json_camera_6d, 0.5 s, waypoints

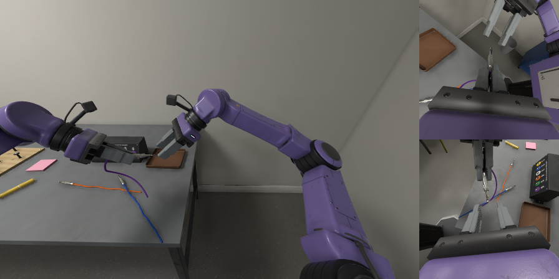R -143 31 431, -75 64 17, -36 -61 70, 36. L -231 52 401, 75 40 52, 43 30 -85, 11. Base. Camera 1280, 0 -84 -54
{"right": {"position": [-0.143, 0.031, 0.431], "rotation": [-0.555, -0.463, -0.691, -0.360, -0.615, 0.702], "gripper": 0.036}, "left": {"position": [-0.231, 0.052, 0.401], "rotation": [0.502, -0.863, -0.057, 0.426, 0.304, -0.852], "gripper": 0.011}, "base": [0.000, 0.000, 0.000]}

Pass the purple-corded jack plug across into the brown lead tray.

{"right": {"position": [-0.146, 0.031, 0.430], "rotation": [-0.552, -0.468, -0.690, -0.352, -0.619, 0.702], "gripper": 0.033}, "left": {"position": [-0.231, 0.052, 0.401], "rotation": [0.495, -0.868, -0.045, 0.440, 0.294, -0.849], "gripper": 0.000}, "base": [0.000, 0.000, 0.000]}
